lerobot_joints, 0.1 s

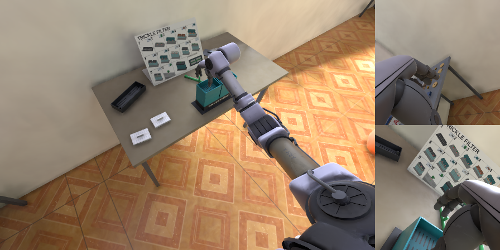R joints 35 38 73 32 -73 0, 603 -579 985, 0 -1 -100, 98 -20 0, 69, tips 15 5 125, 25 91 125, 5 88 125, -11 40 66, -27 38 59. L joints 9 26 129 0 -86 23, 502 408 1070, 29 21 -93, -91 -25 -34, 96, tips 15 12 123, 26 -105 124, 5 -106 125, -16 -106 122, -40 -102 103. Torso joints 477. Base. Head -46 57. Camera 209 -50 1577, 38 -39 -84, -72 -70 0
{"right_j1.pos": 35.0, "right_j2.pos": 38.0, "right_j3.pos": 72.5, "right_j4.pos": 32.0, "right_j5.pos": -73.4, "right_j6.pos": 0.1, "right_grip.pos": 72, "right_thumb_x.pos": 15.1, "right_thumb_y.pos": 5.3, "right_thumb_z.pos": 124.6, "right_index_x.pos": 24.6, "right_index_y.pos": 91.4, "right_index_z.pos": 125.4, "right_middle_x.pos": 5.0, "right_middle_y.pos": 87.8, "right_middle_z.pos": 125.5, "right_ring_x.pos": -11.3, "right_ring_y.pos": 40.0, "right_ring_z.pos": 65.8, "right_little_x.pos": -27.1, "right_little_y.pos": 37.6, "right_little_z.pos": 59.0, "left_j1.pos": 9.2, "left_j2.pos": 25.9, "left_j3.pos": 129.0, "left_j4.pos": -0.1, "left_j5.pos": -86.1, "left_j6.pos": 22.7, "left_grip.pos": 100, "left_thumb_x.pos": 15.0, "left_thumb_y.pos": 12.0, "left_thumb_z.pos": 123.1, "left_index_x.pos": 25.9, "left_index_y.pos": -105.4, "left_index_z.pos": 124.4, "left_middle_x.pos": 5.0, "left_middle_y.pos": -106.2, "left_middle_z.pos": 125.3, "left_ring_x.pos": -16.1, "left_ring_y.pos": -106.3, "left_ring_z.pos": 121.7, "left_little_x.pos": -39.7, "left_little_y.pos": -102.0, "left_little_z.pos": 103.2, "t1.pos": 477.1, "forward.pos": 0.0, "left.pos": 0.0, "turn_left.pos": 0.0, "pan.pos": -45.9, "tilt.pos": 57.3}

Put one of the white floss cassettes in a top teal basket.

{"right_j1.pos": 35.0, "right_j2.pos": 31.1, "right_j3.pos": 74.1, "right_j4.pos": 24.9, "right_j5.pos": -74.1, "right_j6.pos": 2.8, "right_grip.pos": 53, "right_thumb_x.pos": 15.0, "right_thumb_y.pos": 16.3, "right_thumb_z.pos": 124.6, "right_index_x.pos": 23.5, "right_index_y.pos": 83.2, "right_index_z.pos": 125.5, "right_middle_x.pos": 5.0, "right_middle_y.pos": 76.7, "right_middle_z.pos": 125.5, "right_ring_x.pos": -11.5, "right_ring_y.pos": 40.7, "right_ring_z.pos": 65.6, "right_little_x.pos": -27.0, "right_little_y.pos": 37.7, "right_little_z.pos": 58.4, "left_j1.pos": 9.2, "left_j2.pos": 26.0, "left_j3.pos": 129.0, "left_j4.pos": 0.0, "left_j5.pos": -86.1, "left_j6.pos": 22.8, "left_grip.pos": 100, "left_thumb_x.pos": 15.0, "left_thumb_y.pos": 12.0, "left_thumb_z.pos": 123.1, "left_index_x.pos": 25.9, "left_index_y.pos": -105.4, "left_index_z.pos": 124.4, "left_middle_x.pos": 5.0, "left_middle_y.pos": -106.2, "left_middle_z.pos": 125.3, "left_ring_x.pos": -16.1, "left_ring_y.pos": -106.3, "left_ring_z.pos": 121.7, "left_little_x.pos": -39.7, "left_little_y.pos": -102.0, "left_little_z.pos": 103.2, "t1.pos": 477.1, "forward.pos": 0.0, "left.pos": 0.0, "turn_left.pos": 0.0, "pan.pos": -45.8, "tilt.pos": 57.3}
